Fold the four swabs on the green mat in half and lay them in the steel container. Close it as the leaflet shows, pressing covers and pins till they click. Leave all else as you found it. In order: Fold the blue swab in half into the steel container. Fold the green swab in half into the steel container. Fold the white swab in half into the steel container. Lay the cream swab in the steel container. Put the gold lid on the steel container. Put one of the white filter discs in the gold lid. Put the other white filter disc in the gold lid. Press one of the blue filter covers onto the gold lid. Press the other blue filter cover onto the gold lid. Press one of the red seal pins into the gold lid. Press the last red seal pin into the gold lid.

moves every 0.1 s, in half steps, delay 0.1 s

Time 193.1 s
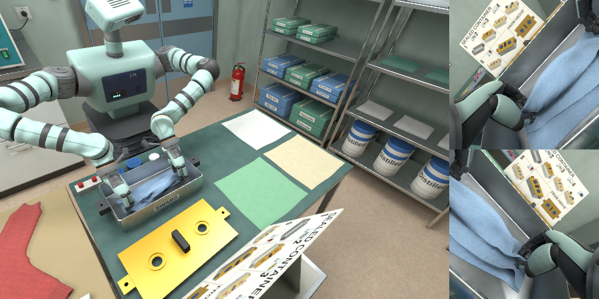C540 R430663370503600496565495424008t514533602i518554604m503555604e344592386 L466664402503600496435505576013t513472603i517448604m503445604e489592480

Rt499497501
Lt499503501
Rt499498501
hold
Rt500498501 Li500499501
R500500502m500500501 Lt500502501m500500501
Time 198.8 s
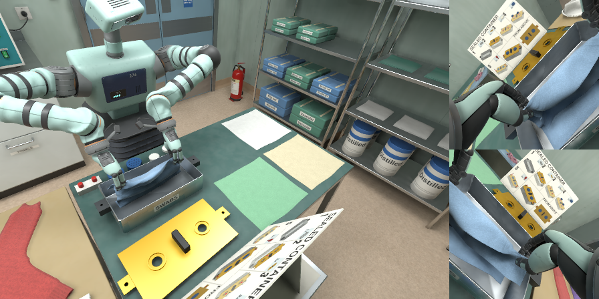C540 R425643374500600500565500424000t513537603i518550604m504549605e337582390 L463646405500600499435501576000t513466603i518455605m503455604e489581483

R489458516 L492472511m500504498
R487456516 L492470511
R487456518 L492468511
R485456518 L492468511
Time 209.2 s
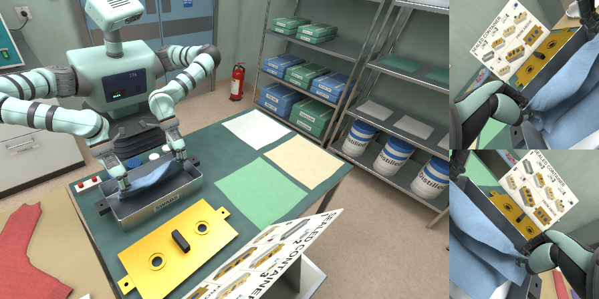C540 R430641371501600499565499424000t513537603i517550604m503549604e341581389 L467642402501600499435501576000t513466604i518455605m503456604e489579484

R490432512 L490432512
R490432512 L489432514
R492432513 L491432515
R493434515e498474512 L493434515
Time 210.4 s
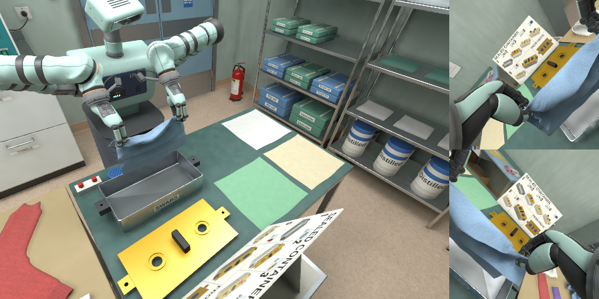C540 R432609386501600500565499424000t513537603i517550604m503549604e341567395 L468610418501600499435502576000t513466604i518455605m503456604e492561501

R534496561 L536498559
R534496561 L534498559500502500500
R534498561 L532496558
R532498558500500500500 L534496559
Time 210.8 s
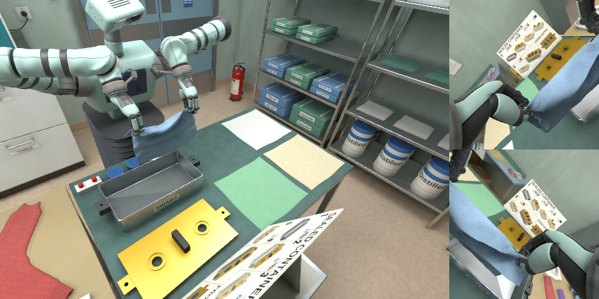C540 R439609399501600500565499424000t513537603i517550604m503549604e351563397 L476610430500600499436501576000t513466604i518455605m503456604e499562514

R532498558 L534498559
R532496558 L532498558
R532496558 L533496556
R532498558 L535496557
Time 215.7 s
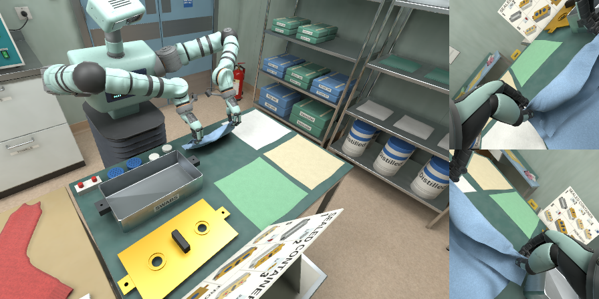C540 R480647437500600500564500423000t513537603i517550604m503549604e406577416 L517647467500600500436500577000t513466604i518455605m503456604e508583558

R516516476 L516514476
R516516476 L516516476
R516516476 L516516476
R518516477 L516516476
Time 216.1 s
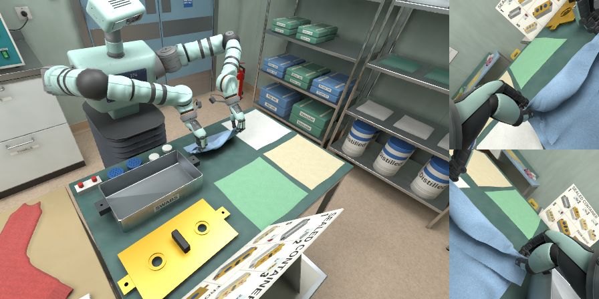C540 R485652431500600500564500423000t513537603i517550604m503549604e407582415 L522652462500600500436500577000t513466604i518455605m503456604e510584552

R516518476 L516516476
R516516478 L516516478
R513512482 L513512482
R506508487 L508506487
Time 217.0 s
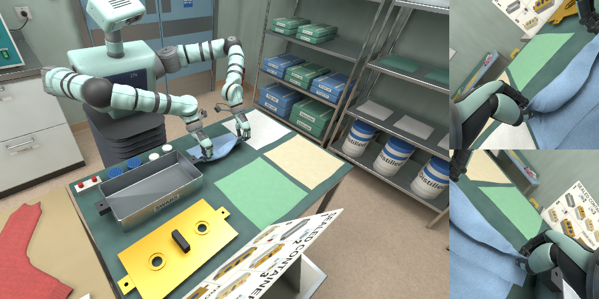C540 R490657425500600499564499423000t513537603i517550604m503549604e409588415 L527657455501600500436501577000t513466604i518455605m503456604e513587544

R501496496t501507497i500495498m500498499 L499496496t501489496i499507497m501501499
R503496494t500493501i500505501m500508501 L501494494t500504500i500494500m500490501
R503496494t500477502i500516501m500518501 L503494494t500520501i500479500m500482501
R501496494t499471502i500520501m500520501 L503496494t500526501i500475500m500478501
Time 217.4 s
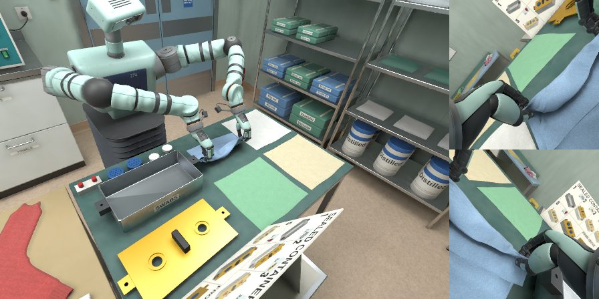C540 R491657424500600500564500423004t513535603i517552605m503552605e409588415 L528657455500600500436501577002t513467603i518453605m503452605e513587544

R501496494m500515500 L501496494t500523501i500479500m500481501
R503496494 L501496494m500488500
R503496494t500495500 L503496492t500505500
R501498494 L503496494
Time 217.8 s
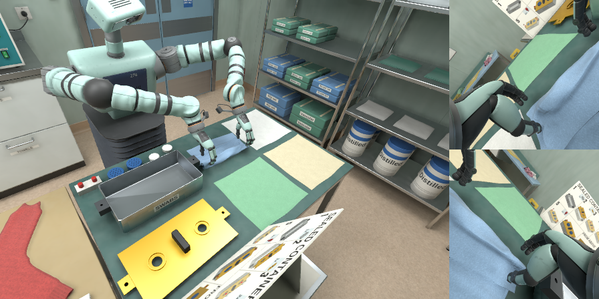C540 R492657423500600499564499423049t512509605i518570605m503570605e409589416 L529657453501600500436501577049t513491605i518430605m503430606e513588542

hold
R498496500 L498496500
hold
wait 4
R498486500 L498486500
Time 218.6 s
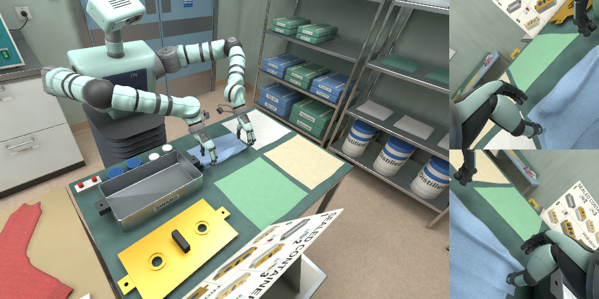C540 R493657422500600499564499423050t512508605i518570605m503570605e410589416 L530657452501600500436501577050t513492605i518429605m503429605e513588541

R498474498e498496500 L498472500
R496462499e494492497 L498462500
R495456503 L496458501
R490466510 L490466510
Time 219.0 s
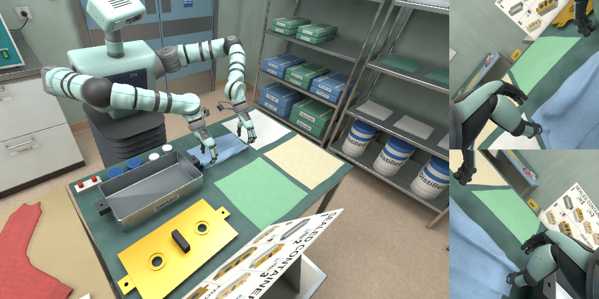C540 R493652422500600500564499423050t512508605i518570605m503570605e409587415 L530652452501600500436501577050t513492605i518429605m503429605e512586542

R482478521 L482478521
R476490532 L476490532
R471498540 L471498540
R468502541 L468502543
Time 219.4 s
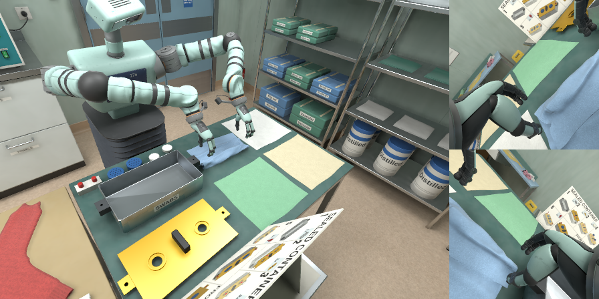C540 R490648426500600499564499423050t512508605i518570605m503570605e408583416 L527648457501600500436501577050t513492605i518429605m503429605e511584547

R468504541 L468504541
R469508539 L469508537
R469514535 L469514535
R472522532 L472522532
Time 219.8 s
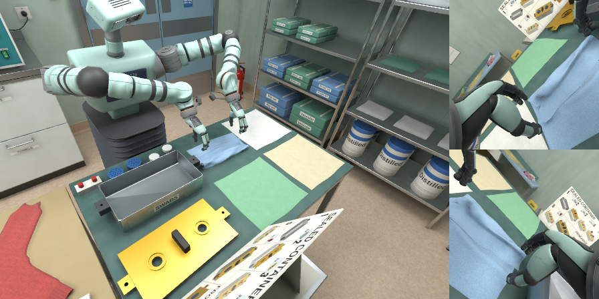C540 R483650435501600499564499423050t512508605i518570605m503570605e407580416 L521650466501600499436501577050t513492605i518429605m503429605e509584556

R477528528500500500500 L475526528500500500500
R480526521 L480524521
R485518514 L485518514
R491508507 L491508507
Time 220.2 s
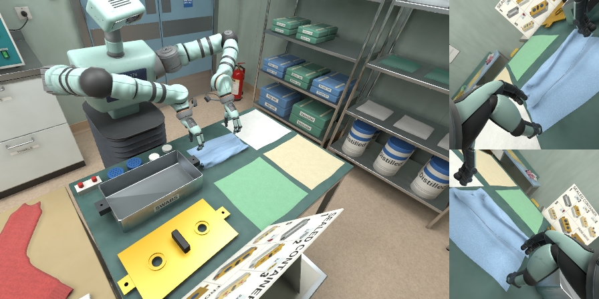C540 R479656441501600499564499423050t512508605i518570605m503570605e409582417 L516655472501600499436501577050t513492605i518429605m503429605e508586560

L495500503
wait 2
L498496500
hold
L498496500498500500500
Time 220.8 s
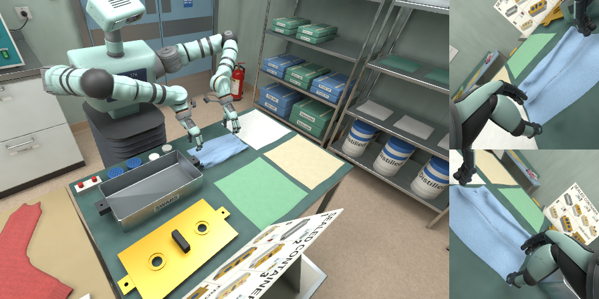C540 R478657442500600499564499423050t512508605i518570605m503570605e409582418 L515657473501600499436501577050t513492605i518429605m503429605e508586561

R496502501 L498502502
R495508503498500498500 L498506502
R493512503 L496512501e504500490
R491516503 L495516503498500498500e503500492
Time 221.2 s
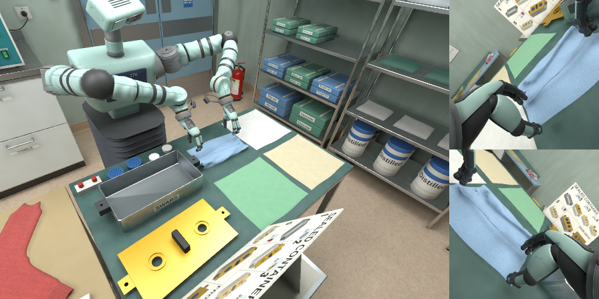C540 R478658443501600499564498423050t512508605i518570605m503570605e409583418 L515658473501600499436502577050t513492605i518429605m503429605e508586561

R491518505498500498500 L495518503
R493518505 L495518503
R493514505498500500500 L497512504498500500500
R493510503 L497508504
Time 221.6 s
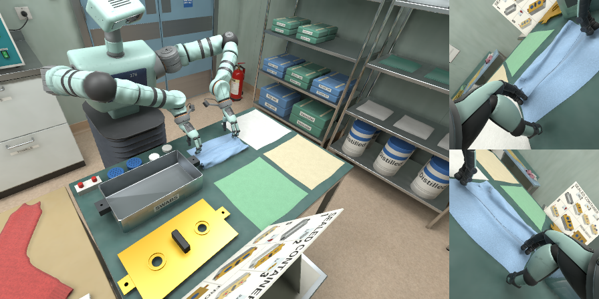C540 R477663443502600498564497423050t512508605i518570605m503570605e410585418 L515663474502600498436503577050t513492605i518429605m503429605e509587560

hold
hold
L498496500500500498500
hold
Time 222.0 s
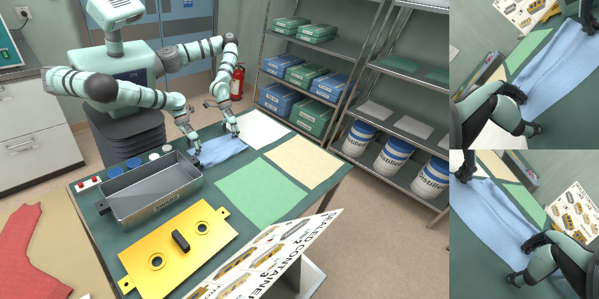C540 R476664444502600497564496423050t512508605i518570605m503570605e411586418 L515664474502600497436503577050t513492605i518429605m503429605e509588560

hold
hold
R498498500 L496498499
R498502500 L496500499
L498500500
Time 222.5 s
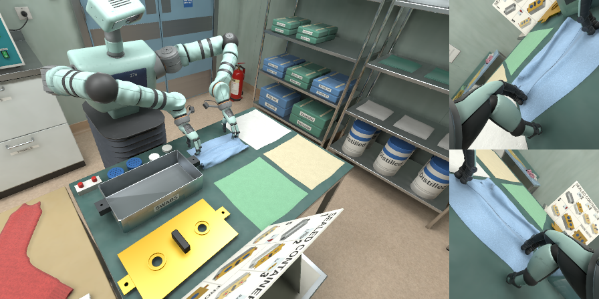C540 R476664443502600497564496423050t512508605i518570605m503570605e411586418 L515664474502600497436504577050t513492605i518429605m503429605e509588560

R496502499 L498500500
hold
R498502500 L498500502
L498502500
hold
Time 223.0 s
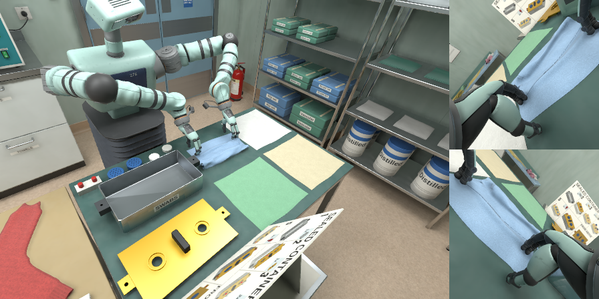C540 R476665443502600498564497423050t512508605i518570605m503570605e411586418 L515665474502600497436504577050t513492605i518429605m503429605e509588559

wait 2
Rt501501499
Lt501499500
hold
R498502502 L500500502
hold
Rt501501501
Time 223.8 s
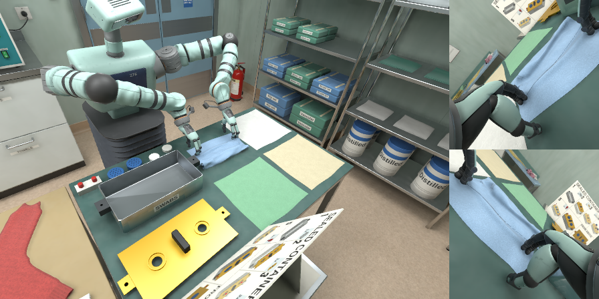C540 R476665444502600497564497423050t512508604i518570605m503570605e411587418 L515665474502600497436503577050t513492604i518429605m503429605e509588559

R498502500 L498502500500500500500
R498502500500500500500
hold
R498504500502500500500 L500504500502500500500
hold
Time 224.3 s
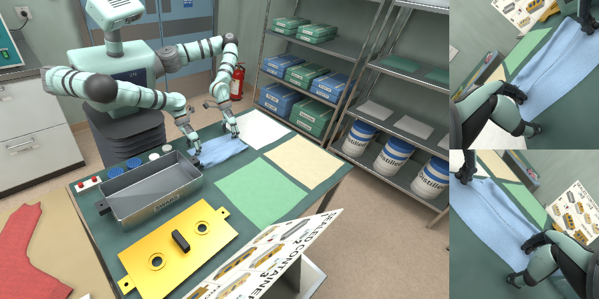C540 R476665444502600498564497423050t512508604i518570605m503570605e411587418 L515665474502600498436503577050t513492604i518429605m503429605e510588559

Lt500499500
hold
hold
R498506500
hold
Lt500498500
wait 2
R498504500t501501501
L498504500500498500500
R498504500500500502500
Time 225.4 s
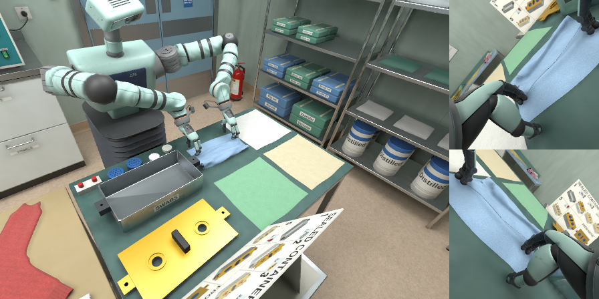C540 R476665443501600499564498423050t513508605i518570605m503571605e410587418 L515665474501600499436502577050t513492604i518429605m503429605e510588559

R498504500502500502500 L498504500502500502500m501500501
hold
Rt501500500m500500501 L498502502
L498504502t500499500
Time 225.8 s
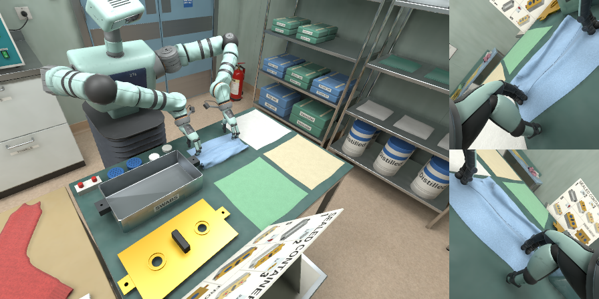C540 R476665443500600500564500423050t513508605i517570605m503571605e410587418 L515665474501600499436501577049t513491604i518429605m504430605e510588558

Rt501500499 Lt500501500m500500501
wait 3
Rt500499500m501501500 Lt500501500
hold
Rt499506500i500495500m500495500 Lt500495500i500505500m500505500
Rt499506500
hold
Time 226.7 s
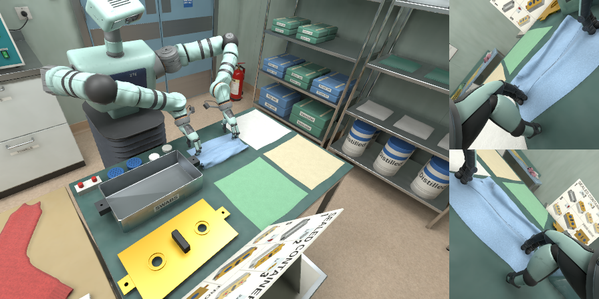C540 R476665443501600499564499423049t513509604i518570605m504570605e410587418 L515665474501600499436501577049t513491604i518430605m504430605e510588558

R498502502t500505500i500495500m500498500 Lt500495500i500505500m499500500
Rt500504500i500495500m501500500 Li500505500m500499500
R496502501t500504500i500495500m501500500 Li500505500m500499500
Rt500504500i500494500m501500500 L498502502t500495500
Rt500504500m499500500 Li500501500
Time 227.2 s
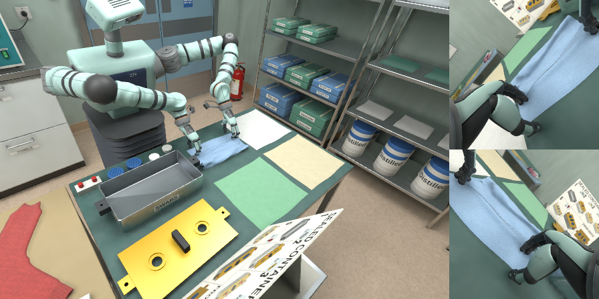C540 R476665443501600499564499423041t513515604i518566606m504570605e410587418 L515665474501600499436501577044t512489605i518433606m503430605e510588559

Rt500504500i500497500m499500500 Lt500495500
Rt500504500i500499499
Rt500504500 Lt500495500
Rt500504500
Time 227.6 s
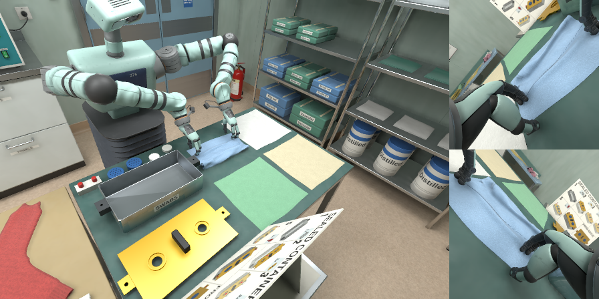C540 R476665443501600499564499423037t513518605i518566606m503570605e410587418 L515665474500600499436501577042t512486605i518433606m504430605e510588559

Rt500504500 Lt500495500i500501500
Rt500504500i500501500m501500500
Rt500505499 Lt500495500
R498504500 Lt500495500
Lt500494499
Rt500504500 Lt500494499
Lt500493499
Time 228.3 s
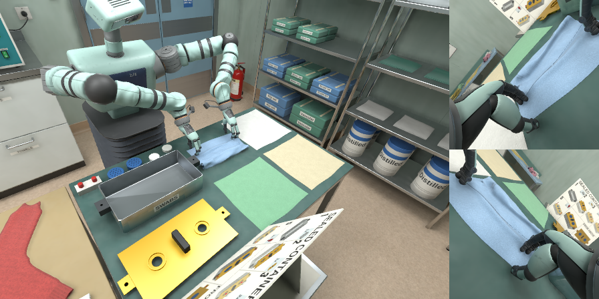C540 R476665444500600500564499423034t513522604i518565605m503571605e410587418 L515665474500600500436500577040t512484605i518433606m504429605e510588558

R498502498
Rt500504500
Lt500497500
Rt500505499
Rt500506499 Lt500497500
Lt500496500
hold
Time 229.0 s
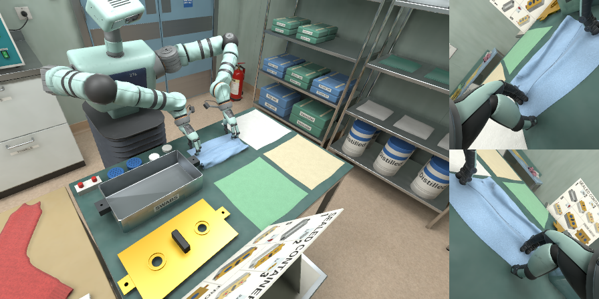C540 R476665444500600500564500423032t513523605i518565605m504571605e410587418 L515665474500600499436501577034t512478605i518433606m504429605e510588558

Lt500496500
Rt500505499 Lt500495500
hold
Rt500504499i500498500m500499500 Lt500494499
Rt501510497i500494500m500496500 Lt500493499
Rt502517494i500489498m500494499
Rt502517493i500489498m500493499
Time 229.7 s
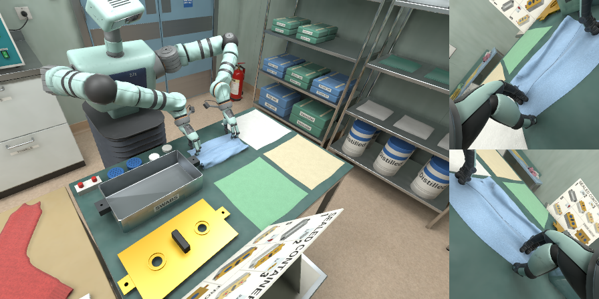C540 R476665444500600500564499423024t513529604i518562605m504570605e410587418 L515665474500600500436500577033t512477605i518434606m504429605e510588558

Rt501512495i500491498m500493499 Lt500492499
R498502502t500506498 L500502500
R498498500t498485506i500504502m500499501 L498498500500500500500
Rt498488506i500502502m500501501 Lt501492499
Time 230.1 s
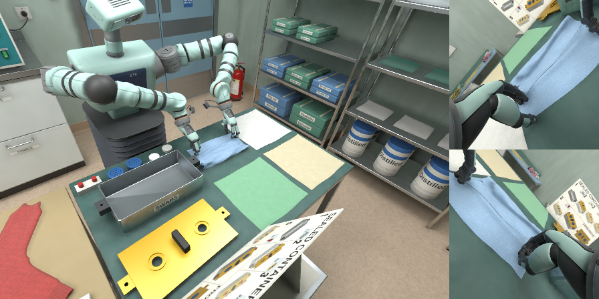C540 R476665443501600499564499423004t514543598i518553603m504566604e410587418 L515665474500600500436500577030t512475605i518434606m504429605e510588558

Rt499490505i500501502 Lt501494499
Rt500498502i500498501 Lt500495500
Rt500501501i500497501 Lt500496500
Rt500502501i500495500 Lt500496500
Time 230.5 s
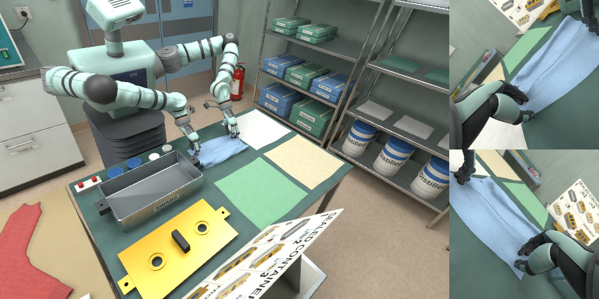C540 R476665443500600500564499423015t513533604i518554605m504566605e410587418 L515665474500600500436500577022t513467605i518434606m503430605e510588559

Rt500503500i500494499 Lt500495500
Rt500504500i500492499 Lt500495500
Rt500505500 L498500500498500498500t500495499
Ri500496500 Lt501492497i499508499m500505500
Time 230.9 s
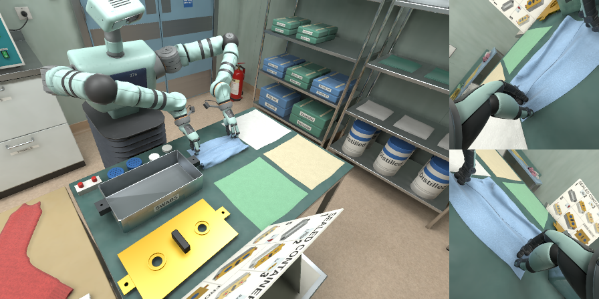C540 R476664443500600500564499423010t513535605i518548605m504567605e410587418 L515665474500600500436500577018t513463605i518434606m503430605e510588559

Rt500506499i500495500 L498502500t501484494i499513498m500507499
Rt500505499i500495500 L498502500498500500500t502481492i499516497m500509499
Ri500494499 Lm500509499
Ri500493498 Lt502488494i500511497
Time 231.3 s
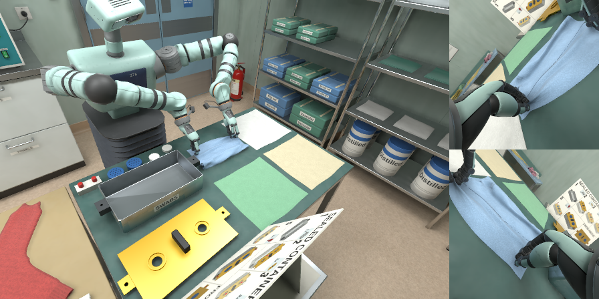C540 R476664444500600500564500423007t513536606i518545606m504567605e410587418 L515665474501600498436502577001t513452602i517441605m504436604e510588559

Rt501510497i500495498m500498500 Li500512497
Rt502517494i499491496m500496499 Lm500503499
Rt503524490i498487494m500494499 Lt501488494
Rt503524490i498486494m500495499 Lm500502500
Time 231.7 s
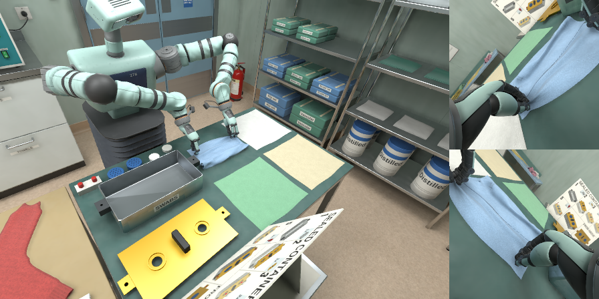C540 R476665444500600500564500423003t512538605i518543606m504564605e410587418 L515665474501600498436502577000t514452602i518441605m504440604e510588559

hold
Rt505514494m500498500
Lt502486493i499514497m500502500
Lt503480488i499519495m500504499
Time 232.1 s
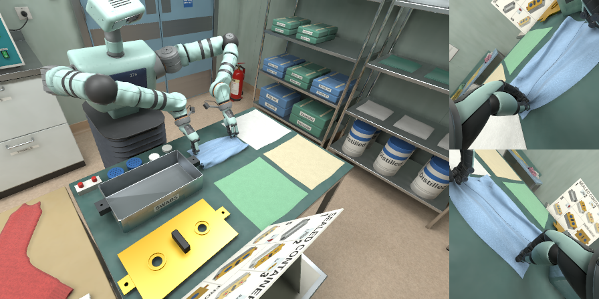C540 R476665443500600500564500423000t508547602i516541605m504560604e410587418 L515665474501600498436502577000t514452602i518441605m504441604e510588559

Ri500488495m500499500 Lt503479487i499519494
Li500520494m500504499
Lm500504499
Ri497489495m500498500 L498498502
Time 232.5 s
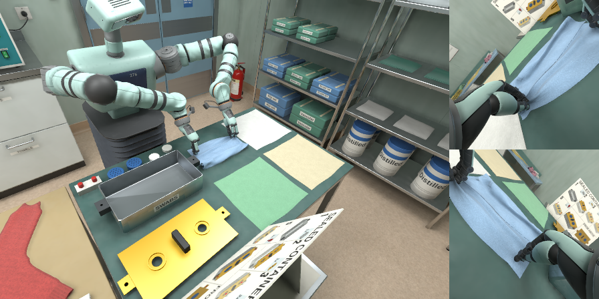C540 R476665443500600500564500423000t509549601i519538604m504560604e410587418 L515665474501600498436502577000t514451601i518441605m503443604e510588559

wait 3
Lt502482489i498519494m500502499
Lt502484491i498517495m500501500
Lt501485492i499516496
Lt502487493i499515496m501500500
hold
Lt501488494
Li499514496
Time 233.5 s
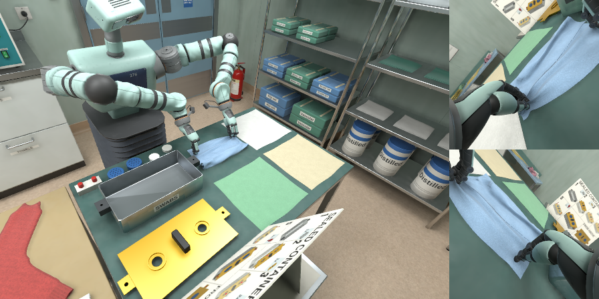C540 R476665443500600500564499423000t508550601i519538604m504559604e410587418 L515665474501600498436502577000t514450601i518441605m504443604e510588559

R498496502t506506497i498493496m500499499 Lt501489494
R498492502t505488503i499506501m500503500
R498488500t504471504i501522502m500508501
R500488498t504463503i501528501m500509501
R501490496498500498500t504467503i501525502
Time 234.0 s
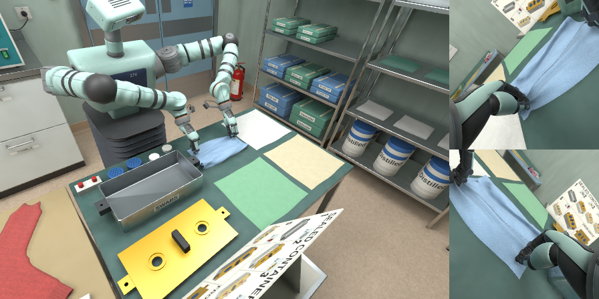C540 R476664443500600500564500423005t509537603i518546605m504564605e410586418 L515665474501600498436502577000t514451601i518441605m504443604e510588559

R503492494t502480500i500516499
R505494493
R505496493
R505496493498500498500i500502500
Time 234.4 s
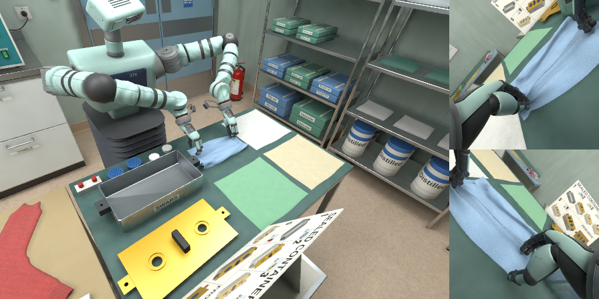C540 R478663442501600499564499423045t512511605i518568605m504568605e410586418 L515665474501600498436502577000t514451601i518441605m504443604e510588559

R505496493
hold
R498498498
hold
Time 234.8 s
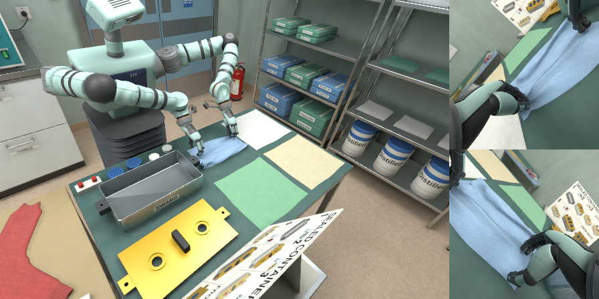C540 R479663441502600498564498423046t513510604i518569605m504568605e410586418 L515665474501600498436502577000t514451601i518441605m504443604e510588559

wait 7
R500502500
R500510498
R501512496 Lm499500500
R500508498
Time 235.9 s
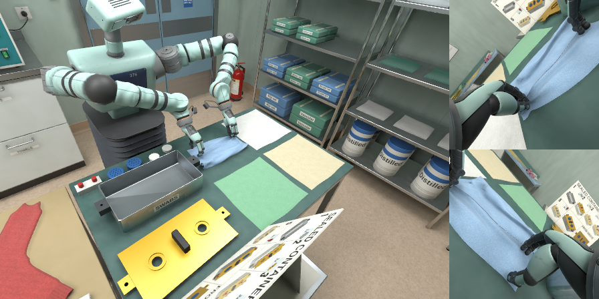C540 R479664440502600498564497423046t513510604i518569605m504568605e410587418 L515665474501600498436502577000t514451601i518441605m504443604e510588559

R498504500
hold
Rt501501500 Lm501500500
R498502500t501502500
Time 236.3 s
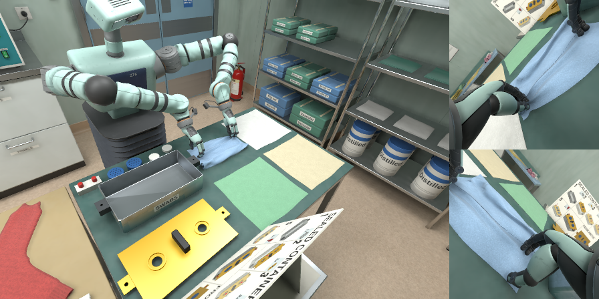C540 R480665440502600499564498423047t512509604i518569605m504568605e410588417 L514665474501600498436502577000t514451601i518441605m503443604e510588559

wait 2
R498500502
hold
Rt501502501
Rt501503501
hold
Rt501506500i500494500m500495500
Rt501511499i500489500m500489500
R498500500i500488500m500488500
